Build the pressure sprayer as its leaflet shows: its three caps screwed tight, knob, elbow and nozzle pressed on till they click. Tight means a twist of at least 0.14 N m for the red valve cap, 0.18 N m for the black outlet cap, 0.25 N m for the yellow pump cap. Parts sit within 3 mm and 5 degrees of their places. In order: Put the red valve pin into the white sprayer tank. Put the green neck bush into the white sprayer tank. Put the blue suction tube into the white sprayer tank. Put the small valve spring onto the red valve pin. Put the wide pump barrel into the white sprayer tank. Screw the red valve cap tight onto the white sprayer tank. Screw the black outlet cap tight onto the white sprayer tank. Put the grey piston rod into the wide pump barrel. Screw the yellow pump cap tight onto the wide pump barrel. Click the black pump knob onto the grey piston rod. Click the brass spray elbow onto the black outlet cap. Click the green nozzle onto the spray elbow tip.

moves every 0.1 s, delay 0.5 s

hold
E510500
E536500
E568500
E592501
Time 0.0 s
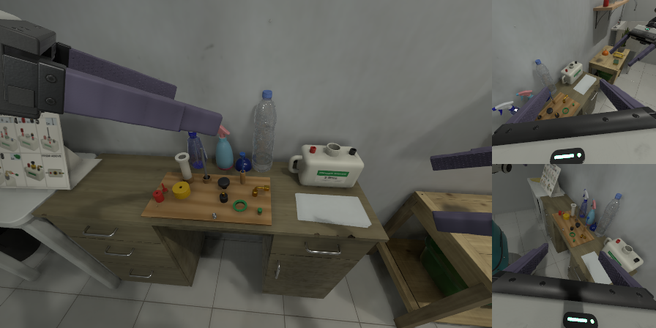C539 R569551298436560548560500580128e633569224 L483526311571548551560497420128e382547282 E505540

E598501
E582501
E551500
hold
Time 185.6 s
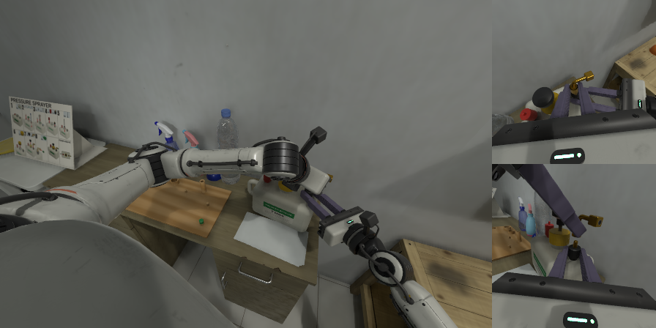C539 R550614351463517591593500537029e589601216 L552600350552569551570500428020e445572332 E536540

hold
hold
L500505500
L500510500
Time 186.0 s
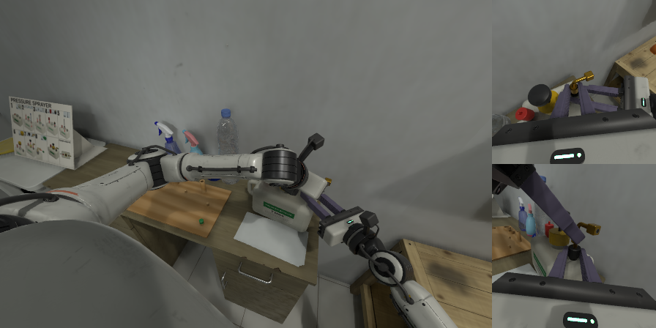C539 R550614351463517591593500537029e589601216 L552604350552568551570500428020e445573332 E536540

L500512500
L499513499
L499514499
hold
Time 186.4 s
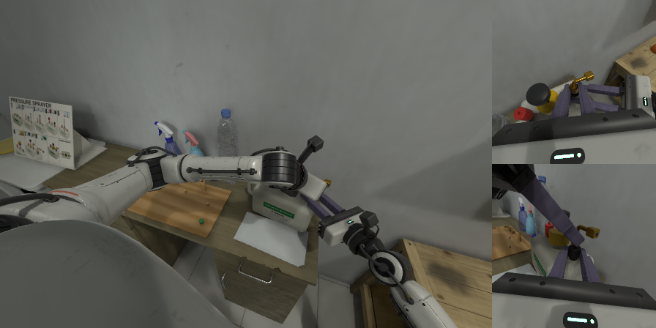C539 R550614351463517591593500537029e589601216 L552605350552569551570500428020e444574331 E536540

hold
L499505499
L499498499
L499496500
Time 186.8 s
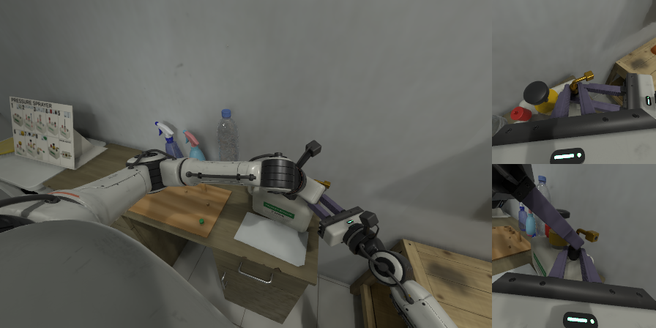C539 R550614352463517591593500537029e590601216 L552607350554567552570499428020e444575331 E536540

hold
hold
hold
L500491499
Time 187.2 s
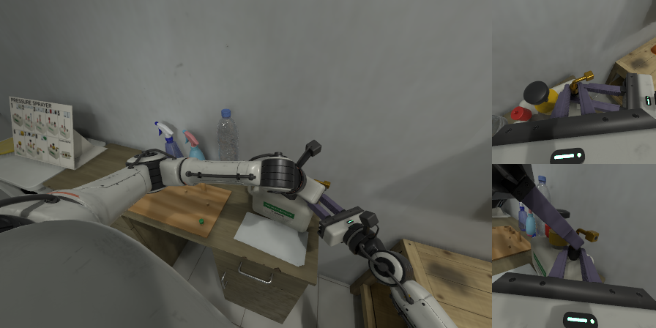C539 R550614351463517591593500537029e589601216 L551606350553568551570500428020e444574331 E536540

L500484499
L500484500
L500489500
hold
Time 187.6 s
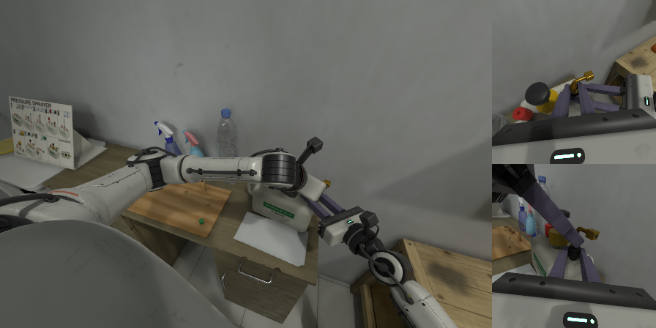C539 R550614351463517591593500537029e589601216 L551606350552569551570500428020e444574331 E536540

hold
hold
L501503500500499500500
L501506500500499499500
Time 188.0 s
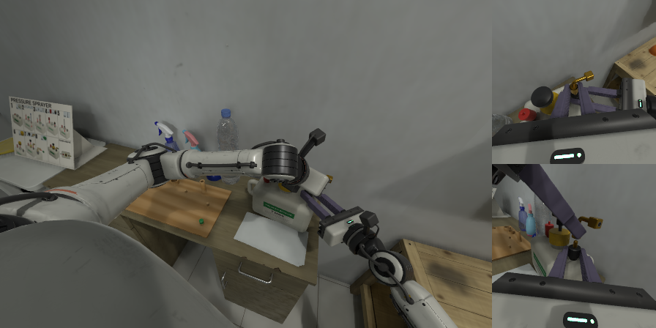C539 R550614351463517591593500537029e590601216 L551600350552569551570500428020e445571333 E536540

L500507500
L499508500
L500509500
L500508500
